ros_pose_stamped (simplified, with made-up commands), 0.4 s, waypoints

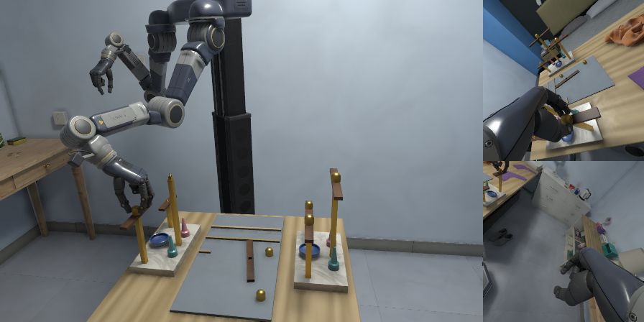R 331 -328 400, -1 -1 -100, 86 50 -1, 15, tips 15 26 124, 15 68 125, 6 43 74, -10 41 66, -21 39 59. L 466 477 193, 0 0 -100, 86 -51 0, 17, tips 15 -29 125, 24 -61 126, 6 -62 126, -10 -40 66, -22 -39 59. Base. Camera 652 1322 605, -49 -80 -34, -84 54 -5
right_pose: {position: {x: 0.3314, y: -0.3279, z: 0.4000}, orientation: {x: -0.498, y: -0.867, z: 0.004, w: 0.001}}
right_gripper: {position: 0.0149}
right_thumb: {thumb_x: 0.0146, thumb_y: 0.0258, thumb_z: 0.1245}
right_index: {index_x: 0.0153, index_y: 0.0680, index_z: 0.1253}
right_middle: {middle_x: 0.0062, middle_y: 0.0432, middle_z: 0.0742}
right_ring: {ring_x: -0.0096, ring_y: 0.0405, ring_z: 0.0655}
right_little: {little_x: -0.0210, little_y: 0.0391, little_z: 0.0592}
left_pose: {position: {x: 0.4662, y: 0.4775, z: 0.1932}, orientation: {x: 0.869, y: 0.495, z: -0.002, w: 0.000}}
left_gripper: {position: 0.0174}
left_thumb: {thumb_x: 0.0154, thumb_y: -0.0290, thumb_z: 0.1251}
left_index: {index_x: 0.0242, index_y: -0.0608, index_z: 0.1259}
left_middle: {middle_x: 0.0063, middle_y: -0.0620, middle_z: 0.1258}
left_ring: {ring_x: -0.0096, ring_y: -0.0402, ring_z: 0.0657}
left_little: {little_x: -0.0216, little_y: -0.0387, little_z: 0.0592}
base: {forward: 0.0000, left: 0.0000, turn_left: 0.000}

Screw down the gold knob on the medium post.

right_pose: {position: {x: 0.3315, y: -0.3274, z: 0.4001}, orientation: {x: -0.498, y: -0.867, z: 0.004, w: 0.001}}
right_gripper: {position: 0.0144}
right_index: {index_x: 0.0145, index_y: 0.0685, index_z: 0.1252}
right_middle: {middle_x: 0.0061, middle_y: 0.0433, middle_z: 0.0745}
right_ring: {ring_x: -0.0097, ring_y: 0.0406, ring_z: 0.0650}
right_little: {little_x: -0.0215, little_y: 0.0391, little_z: 0.0586}
left_pose: {position: {x: 0.4673, y: 0.4776, z: 0.1928}, orientation: {x: 0.892, y: 0.451, z: 0.002, w: -0.001}}
left_gripper: {position: 0.0000}
left_thumb: {thumb_x: 0.0187, thumb_y: -0.0636, thumb_z: 0.1094}
left_index: {index_x: 0.0209, index_y: -0.0450, index_z: 0.1188}
left_middle: {middle_x: 0.0052, middle_y: -0.0474, middle_z: 0.1177}
left_ring: {ring_x: -0.0096, ring_y: -0.0402, ring_z: 0.0632}
left_little: {little_x: -0.0206, little_y: -0.0397, little_z: 0.0572}
